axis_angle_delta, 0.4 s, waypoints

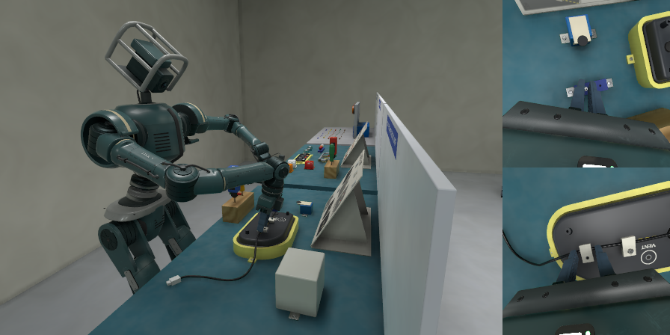R 484 -39 83, -26 0 -97, -1 100 0, 33. L 433 320 77, 45 -20 -87, -41 -91 0, 8. Base. Camera 804 -916 524, -36 90 -25, 93 36 -4

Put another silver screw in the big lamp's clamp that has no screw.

right position: -0.5 -2.0 7.8; rotation: 0.12 0.03 -0.99 17.8
left position: 8.2 -9.7 8.8; rotation: -0.04 0.03 1.00 7.1; gripper: 0.8
base: 0.0 0.0 0.0
